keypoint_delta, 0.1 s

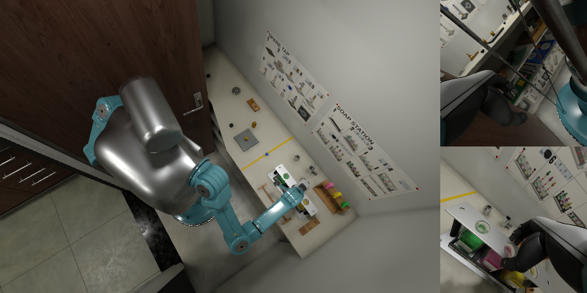R 360 1176 202, 1 100 1, 84 -2 55, 41, tips 15 20 124, 24 75 125, 6 75 125. L -307 1374 498, 4 100 0, -98 4 -21, 45, tips 15 -17 124, 24 -76 125, 7 -77 125. Base. Camera 2169, -2 94 34, 100 2 0

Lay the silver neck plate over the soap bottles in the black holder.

R500502500512500508488500492t501520495i499490498m500490497 L500500500495500499504500501t500500500i500499499m500500500 B500500500
